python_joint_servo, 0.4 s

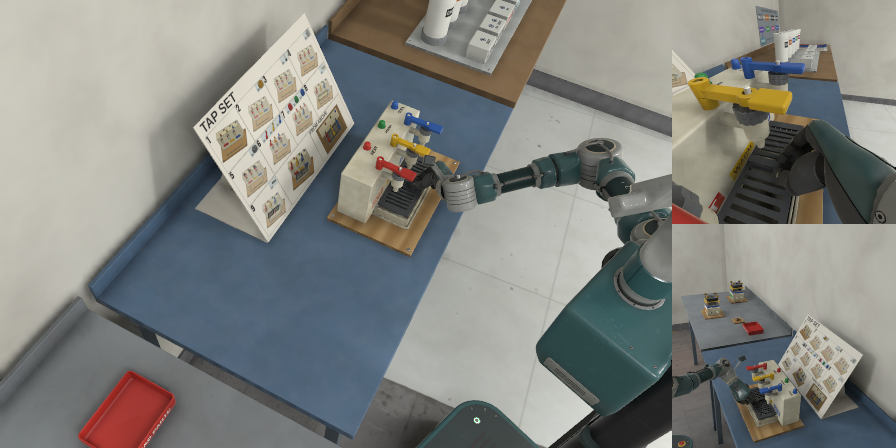R joints 62 47 -87 103 15 -84 151, 617 -204 866, 58 19 -79, 32 -95 1, 1, tips 15 35 124, 16 57 126, 6 45 63, -10 43 56, -22 41 51. Torso joints 701. Base. Camera 68 707 2042, 40 -44 -80, -68 -73 7
arm.servo_j([1.086, 0.815, -1.517, 1.804, 0.270, -1.458, 2.644])
arm.gripper.move(0.001)
arm.move_thumb(0.015, 0.035, 0.124)
arm.move_index(0.016, 0.057, 0.126)
arm.move_middle(0.006, 0.045, 0.063)
arm.move_ring(-0.010, 0.043, 0.056)
arm.move_little(-0.022, 0.041, 0.051)
torso.move(0.701)
base.move(0.000, 0.000, 0.000)

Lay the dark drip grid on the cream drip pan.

arm.servo_j([1.083, 0.802, -1.528, 1.794, 0.263, -1.472, 2.650])
arm.gripper.move(0.000)
arm.move_thumb(0.017, 0.048, 0.120)
arm.move_index(0.018, 0.044, 0.121)
arm.move_ring(-0.010, 0.042, 0.056)
arm.move_little(-0.021, 0.041, 0.051)
